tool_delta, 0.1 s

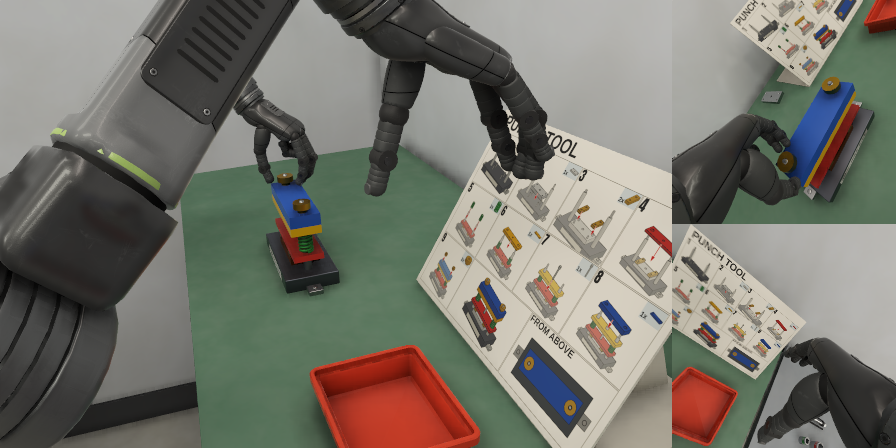R 77 155 445, 0 100 0, 96 0 26, 96, tips 15 -12 123, 21 106 124, 4 106 125, -13 107 122, -28 104 102. L -117 341 1005, 0 100 0, -97 0 25, 44, tips 15 -17 124, 23 -76 125, 6 -76 126, -10 -40 66, -22 -39 59. Base. Camera 483, -3 40 92, 100 7 0

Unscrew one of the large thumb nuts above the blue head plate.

R500500500500500500500 L500500500500500500493t500494500i500505500m500507499r500500500l501500500 B500500500
